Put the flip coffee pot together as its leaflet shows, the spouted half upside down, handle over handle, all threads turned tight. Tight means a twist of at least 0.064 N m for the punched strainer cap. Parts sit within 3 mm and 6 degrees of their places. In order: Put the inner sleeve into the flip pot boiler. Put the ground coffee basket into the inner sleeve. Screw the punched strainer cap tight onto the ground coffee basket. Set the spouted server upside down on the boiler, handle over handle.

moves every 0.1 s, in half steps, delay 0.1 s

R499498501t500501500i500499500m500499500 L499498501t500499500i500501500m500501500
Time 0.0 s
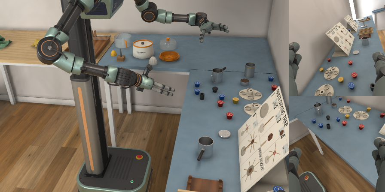C530 R514692595570550551558502419126t500425646i512574647m488574647e402628560 L592668690517507402408536486126t500575645i512426647m488426647e503649748

R510486499493492504500t500509500i500491500m500491500 L493498510511498506500t500491500i500509500m500509500
R528468495481482509500t500512500i500488500m500488500 L485500525529494516500t500488500i500512500m500512500
R544452491473484515500t500511500i500489500m500489500 L479502536543486525500t500489500i500511500m500511500
R548446490468494516500t500508499i500490499m500490499 L476504542546478528500t500492500i500511500m500511500
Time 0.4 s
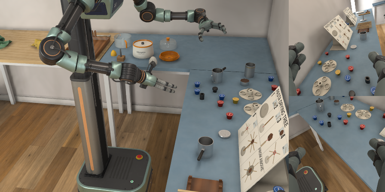C530 R518688594564557552564498424112t500435646i512564647m488564647e405627556 L590668693519522404406531488112t500565646i512436647m488436647e501649750

R547444488470512515500t500507500i500489500m500489500 L475504543543470528500t500493500i500511500m500511500
R546442487476532509500t500506500i500490500m500490500 L472504546539462526500t500494500i500510500m500510500
R546442487489552503500t500506500i500495500m500495500 L470504547535452525500t500494500i500504500m500504500
R543444487502568496500t500507500i500497500m500497500 L468506550528444523500t500494500i500503500m500503500
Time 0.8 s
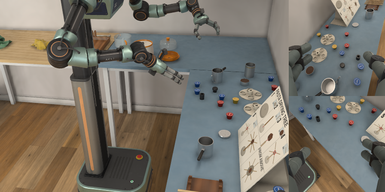C530 R528677591563571532555489417092t500443646i512552647m488552647e414628552 L586670702532553422405518473092t500557646i512448647m488448647e491650761

R536450488513574493500t500502501i500495500m500495500 L466506551519436520500t500499500i500504500m500504500
R529458489521572491500t500498500i500499500m500499500 L463508554511428517500t500502500i500502500m500502500
R520470492521556491500t500499500i500499500m500499500 L465510556501424513500t500498500
R509484495511530495500t500512500i500492500m500492500 L465510556494424508500t500490500i500507500m500507500
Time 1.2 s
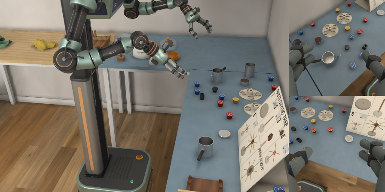C530 R536668588575566505509497400086t500445646i512549647m488549647e415643568 L580672713554567450425512435088t500555646i512450647m488450647e477649770

R502494496503510497500t500503500i500501500m500501500 L467510553487428504500t500497500i500499500m500499500
Rt500501500 L470506547483436500500t500495500i500503500m500503500
Rt500497499 L476506536484450498500t500502500i500497500m500497500
L487500518490474498500
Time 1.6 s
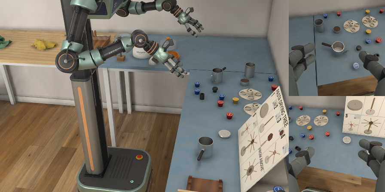C530 R537667587577564501501500400082t500450646i512548647m488548647e415647574 L574674724571565474463502407079t500549646i512453647m488453647e463647775

hold
hold
hold
hold
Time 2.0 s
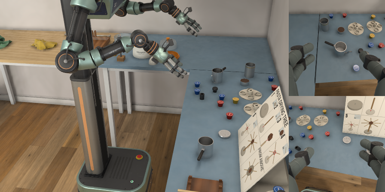C530 R537667588577564501501500400083t500449645i512550647m488550647e415647574 L573674726573564477470500405082t500550646i512451647m488451647e460646775

hold
R496498501 L494498500
R496496501
hold
R497498500
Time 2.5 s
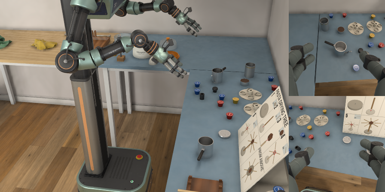C530 R536667588577564501501500400083t500449645i512550647m488550647e415647574 L573674726573564477470500405082t500550646i512451647m488451647e460646775

hold
hold
B507502494
B519505483
B535508470
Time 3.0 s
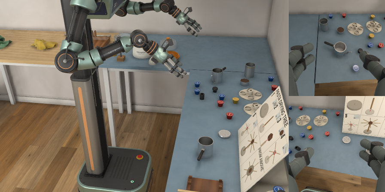C530 R536666587577564500500500400083t500449645i512550647m488550647e415647574 L574674724573564476469500405083t500550646i512451647m488451647e461646775

B548510459
B558512450
B562513446
B560513448
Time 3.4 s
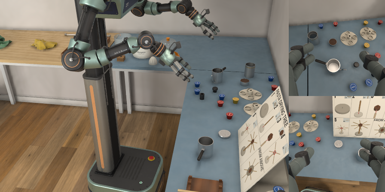C530 R546667575576564491488500401083t500449645i512550647m488550647e423647577 L600674708570564467458500409083t500550646i512451647m488451647e490647772

B555512452
B545509461
B532506471
B517503484
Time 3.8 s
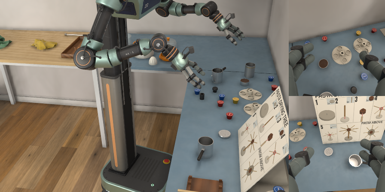C530 R556667562574565481475500403083t500449645i512550647m488550647e433647580 L627675686564564459446499416083t500550646i512451647m488451647e526646764

hold
hold
hold
hold
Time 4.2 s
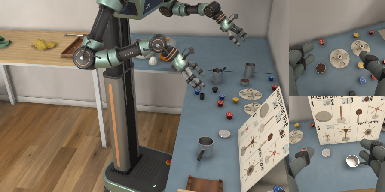C530 R554667560574564480474500404083t500449645i512550647m488550647e434646580 L627674683564564458445500417083t500550646i512451647m488451647e533646762

hold
hold
hold
hold
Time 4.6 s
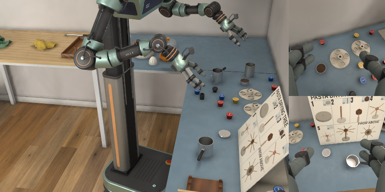C530 R555667560574564480474500404083t500449645i512550647m488550647e435647580 L629675682564564458445500417083t500550646i512451647m488451647e533646761

hold
hold
R499500501 L499500501
R500508500e501510501 L500508500e501510499
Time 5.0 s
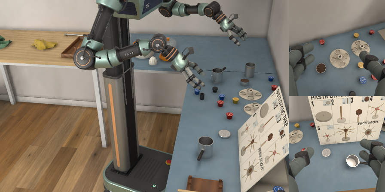C530 R555667560574564480474500404083t500449645i512550647m488550647e435647580 L628674683564564458445500417083t500550646i512451647m488451647e533646761

R500524500e500524497 L500522500e500526500
R499540499e499540499 L500540500e500540500
R497550500e500548506 L497550500e496548496
R499552501e500550508 L497552500e494550494
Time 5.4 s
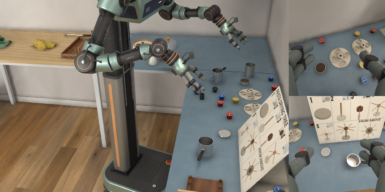C530 R555673559574564480474500404083t500449645i512550647m488550647e435652580 L628681683564564458445500417083t500550646i512451647m488451647e533651761

R497548503e500548506 L496548501e497548497
R499544501e500546503 L499546501e500546500
R499542501e500544500 L499544501e500544500
R499542501e500544500 L499542501e500544500
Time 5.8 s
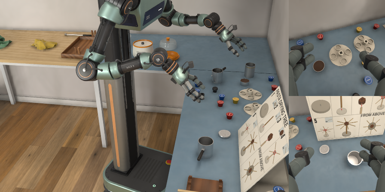C530 R555683560574564480474500404083t500449645i512550647m488550647e435662582 L628691683564564458445500417083t500550646i512451647m488451647e532661760

R499540501e500542497 L499540501e501542501
R497536500e500542494 L499536501e504540504
R497522500e500532486 L499522501e510532507
hold
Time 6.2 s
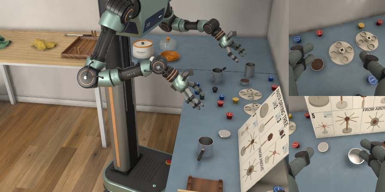C530 R555692560574564480474500404083t500449645i512550647m488550647e435670581 L628699683564564458445500417083t500550646i512451647m488451647e532670760

hold
hold
hold
hold
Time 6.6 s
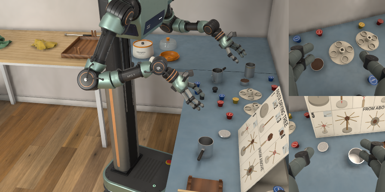C530 R555692560574564480474500404083t500449645i512550647m488550647e435672580 L628700683564564458445500417083t500550646i512451647m488451647e533671761

L515506522508494506500t500497500i500501500m500501500
L533516543517488515500t500494500i500504500m500504500
L549522564522482523500t500497500i500501500m500501500
L557526575522474529500t500495499i500503500m500503500
L562528582519466534500t500503500i500499500m500499500
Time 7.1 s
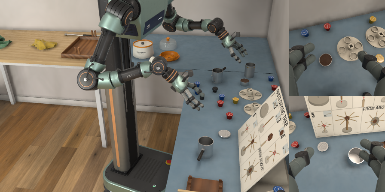C530 R555692560574564480474500404083t500449645i512550647m488550647e435672580 L634703690560573469451503413076t500546646i512453647m488453647e540670761

L562530582515462539500
L561528585512456544500t500504500
L559526582509452547500
L551524568504456548500
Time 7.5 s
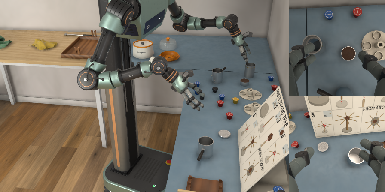C530 R555692560574564480474500404083t500449645i512550647m488550647e435672580 L647710708543590491475503403079t500549646i512452647m488452647e556669755

L542526556500460550500
L532530539499470545500
L521534522498482538500
L510526507499494525500
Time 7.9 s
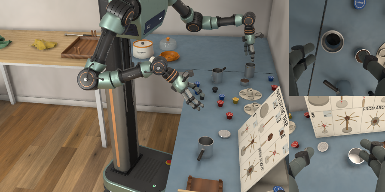C530 R555692560574564480474500404083t500449645i512550647m488550647e435672580 L656716720511599500502500400080t500549646i512452647m488452647e573665741

L501510501501498510500
hold
hold
L500518506t500498500i500501500m500501500
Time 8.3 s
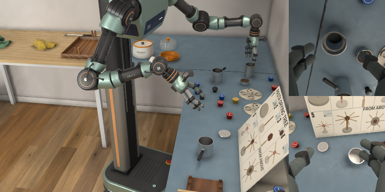C530 R555692560574564480474500404083t500449645i512550647m488550647e435672580 L657719721499600500505500400080t500549646i512452647m488452647e579662735

L503536509t500495500i500504500m500504500
L504546507
L503540506t500492500i500508500m500508500
L500532503t500491500i500512500m500512500
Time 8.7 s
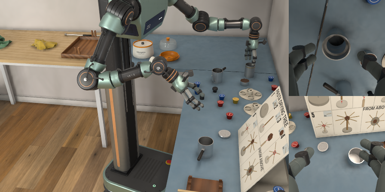C530 R555692560574564480474500404083t500449645i512550647m488550647e435672580 L658725722500600500505500400074t500545646i512455647m488455647e579662734

L497518500t500490500i500512500m500512500
L497508500t500498500i500502500m500502500
Lt500493499i500505499m500505499
Lt500488497i500508498m500508498
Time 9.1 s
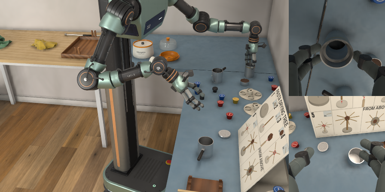C530 R555692560574564480474500404083t500449645i512550647m488550647e435672580 L658730722500600500505500400055t500537646i512465647m488465647e580662732

Lt500485497i500511498m500510498
Lt500487497
Lt500486497i500512498m500511498
hold
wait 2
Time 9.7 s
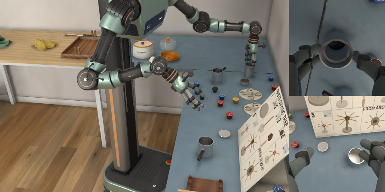C530 R555692560574564480474500404083t500449645i512550647m488550647e435672580 L658731722500600500505500400052t500535645i512465646m488466646e580662732

hold
hold
L500496500
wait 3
L496474498
L494450497500502497500
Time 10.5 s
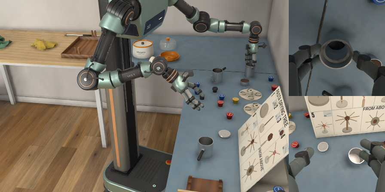C530 R555692560574564480474500404083t500449645i512550647m488550647e435672580 L658730722500600500505500400052t500535645i512465646m488466646e580662732

L488430487502508490500
L478428471500514483500
L466440452501522475500
R497498500 L458454441502528468500
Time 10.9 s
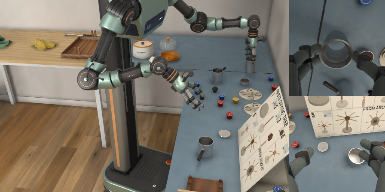C530 R555692560574564480474500404083t500449645i512550647m488550647e435672580 L657718719507600500500500400052t500535645i512466646m488466646e575664738

L451460428501534460500
L448458422501536458500
L446458417501538455500
L447456418501538455500
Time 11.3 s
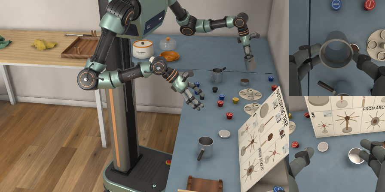C530 R555692560574564480474500404083t500449645i512550647m488550647e435672580 L648710705533595497478505403052t500535645i512466646m488466646e561672744

L446458419501538455500
L447458421501538455500
L454464431501534460500
L465470445501526466500
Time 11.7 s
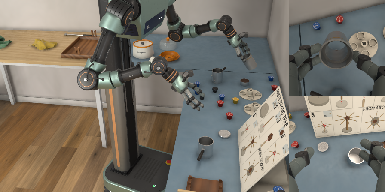C530 R555692560574564480474500404083t500449645i512550647m488550647e435672580 L638701689559580486456517412052t500535645i512466646m488466646e543680741

L478482468499516479500
L490492487500508492500
hold
hold
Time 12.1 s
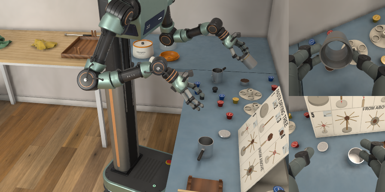C530 R555692559574564480474500404083t500449645i512550647m488550647e435672580 L633697680569569478448526418052t500535645i512466646m488466646e532684736

L499498501
hold
B500500499
B499499493
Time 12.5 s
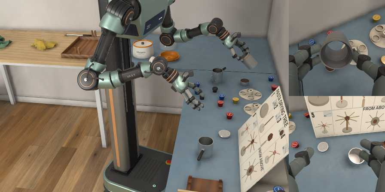C530 R555692560574564480474500404083t500449645i512550647m488550647e435672580 L633696680568570478448526418052t500535645i512466646m488466646e532684736

B498497483
B497496471
B496494459
B495492448
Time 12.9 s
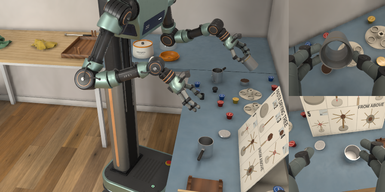C530 R550692556573564477470500405083t500449645i512550647m488550647e430672581 L633697674567570475445525421052t500535645i512466646m488466646e534684733

B493491439
B492490432
B491489425
B492489421
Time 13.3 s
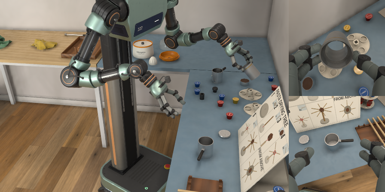C530 R526692544568564465454500411083t500449645i512550647m488550647e412672589 L627697646562570465432525431052t500535645i512466646m488466646e540684722

B491489418
B491488415
B491488417
B491489421
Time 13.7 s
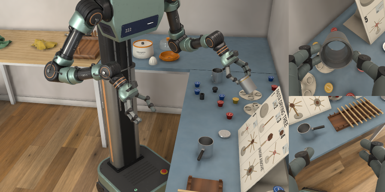C530 R490692535558564450435500424083t500449645i512550647m488550647e390672605 L612697611552570451418525448052t500535645i512466646m488466646e545684705

B491489424
B492490431
B493491439
B494493448
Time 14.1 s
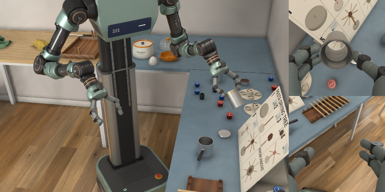C530 R455692535546564439420500440083t500449645i512550647m488550647e373672624 L591696582541570441409526467052t500535645i512466646m488466646e546684688

B496494458
B497496468
B498497481
hold
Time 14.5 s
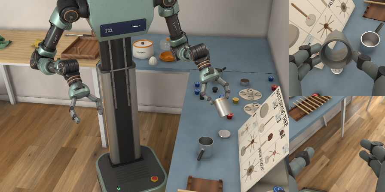C530 R436692538538564433413500451083t500449645i512550647m488550647e365672637 L576696568533570436406526479052t500535645i512466646m488466646e545684678

hold
hold
hold
hold
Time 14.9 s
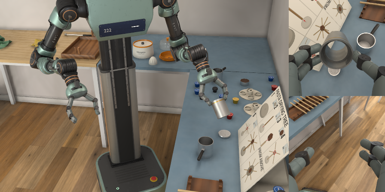C530 R434692538537564433412500452083t500449645i512550647m488550647e365672639 L575697566532570436405525481052t500535645i512466646m488466646e544684677

hold
L485506487515496510500
L468516469531492521500
L454520455540490528500
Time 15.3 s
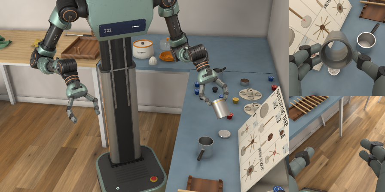C530 R434692538537564433412500452083t500449645i512550647m488550647e365672639 L574697566531573438405524480052t500535645i512466646m488466646e543684674

L453524454542490529500
L453524454543488531500
L453522456543488531500
L457520461540490528500
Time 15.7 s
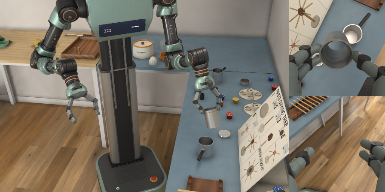C530 R433692538537564433412500452083t500449645i512550647m488550647e365672639 L564703556518592464403510478052t500535645i512466646m488466646e534683646

L467516468533492524500
L479510481521494513500
hold
hold
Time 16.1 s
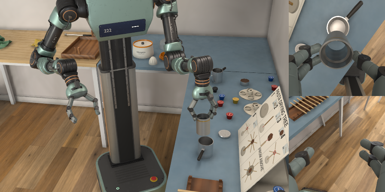C530 R434692538537564433412500452083t500449645i512550647m488550647e364672639 L557707550504599488404500473052t500535645i512466646m488466646e533676629

hold
hold
hold
hold
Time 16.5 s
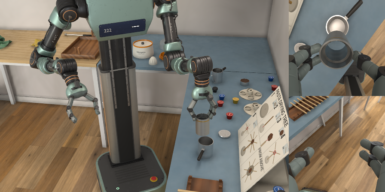C530 R433692538537564433412500452083t500449645i512550647m488550647e364672639 L557707550504599488404500473052t500535645i512466646m488466646e533676629

L503500500
hold
hold
hold
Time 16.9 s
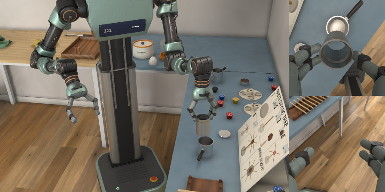C530 R434692538537564433412500452083t500449645i512550647m488550647e364672639 L557707550504599488404500473052t500535645i512466646m488466646e533676628

L505502485
L509508466
L511512459
L509514463499500501500
L506514478
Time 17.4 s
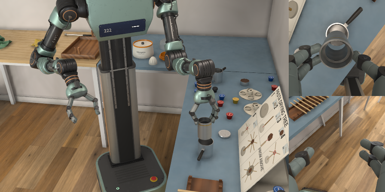C530 R434692538537564433412500452083t500449645i512550647m488550647e364672639 L558709544504599488404500473052t500535645i512466646m488466646e534673624

L503512492
L500508503503500500500
L498506504506500500500
L500506497508500503500
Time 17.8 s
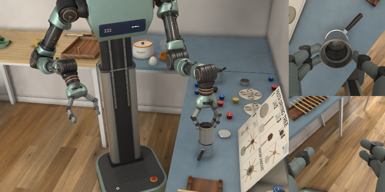C530 R434692538537564433412500452083t500449645i512550647m488550647e364672639 L559712541503599489404500473052t500535645i512466646m488466646e535671622

L503506492513500505500
L504508490513500505500
L503516494511500503500
L501528499
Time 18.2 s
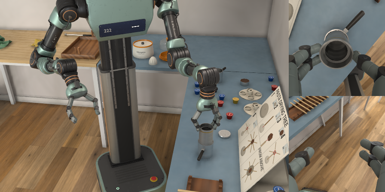C530 R434692538537564433412500452083t500449645i512550647m488550647e364672639 L559714539501600497404500473052t500535645i512466646m488466646e537667617

L501538501
L500546503
L500546503
L500540503
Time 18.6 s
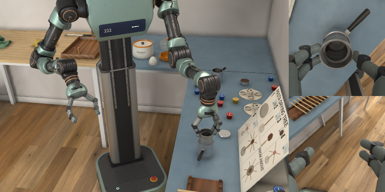C530 R434692538537564433412500452083t500449645i512550647m488550647e364672639 L560722539500600500404500473052t500535645i512466646m488466646e538666616

L500528503
L500516503
hold
hold
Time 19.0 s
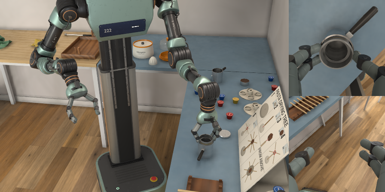C530 R434692538537564433412500452083t500449645i512550647m488550647e364672639 L560728539500600500404500473052t500535645i512466646m488466646e538666616

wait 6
L499496501t500493499i500506499m500505499
L499494501t500499500i500501500m500501500
Lt500502500i500498500m500498500
L500496503t500503500i500497500m500497500
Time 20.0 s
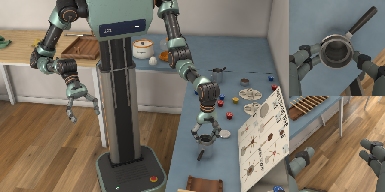C530 R434692538537564433412500452083t500449645i512550647m488550647e364672639 L559728539500600499404500473054t500536645i512465646m488465646e537666616

Lt500503500i500496500m500496500
Lt500508500i500492500m500492500
hold
Lt500506500
